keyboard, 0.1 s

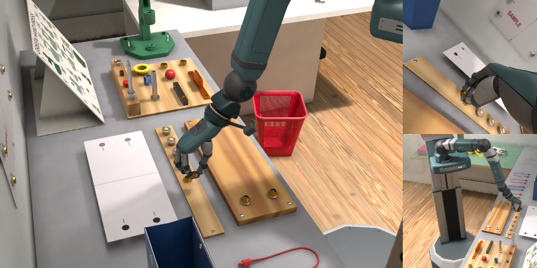R -18 769 902, -1 100 0, -94 -1 -33, 9, tips 15 34 125, 24 56 125, 6 59 126. Base. Camera 811, 0 59 81, 100 0 0

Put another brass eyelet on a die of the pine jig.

> d6 r5 w19 e2 x9
